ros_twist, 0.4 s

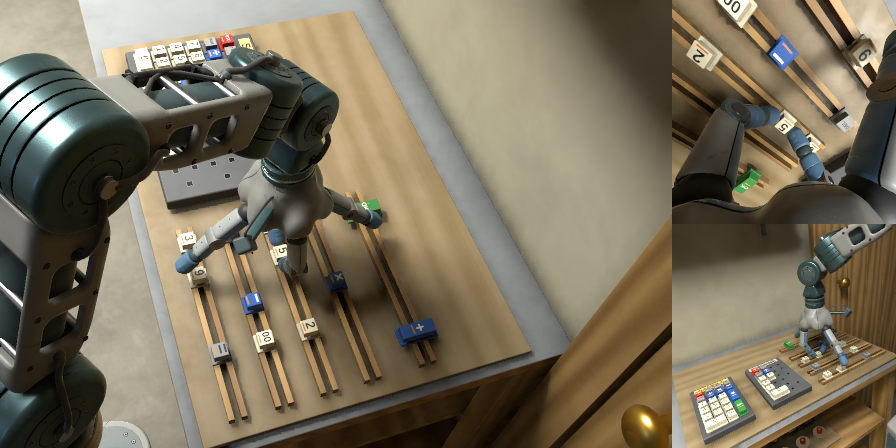R 474 195 42, 0 0 -100, -23 97 0, 20, tips 0 -19 157, 124 0 138, 0 19 157, -124 0 138. Camera 406 -337 865, 14 56 -82, 99 -10 10

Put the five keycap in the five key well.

twist: {linear: {x: -0.006, y: 0.014, z: 0.043}, angular: {x: 0.02, y: 0.01, z: 0.00}}
gripper: {position: 0.000}
thumb: {thumb_x: 0.000, thumb_y: 0.009, thumb_z: -0.004}
index: {index_x: -0.016, index_y: 0.000, index_z: 0.014}
middle: {middle_x: 0.000, middle_y: -0.015, middle_z: -0.007}
ring: {ring_x: 0.013, ring_y: 0.000, ring_z: 0.012}
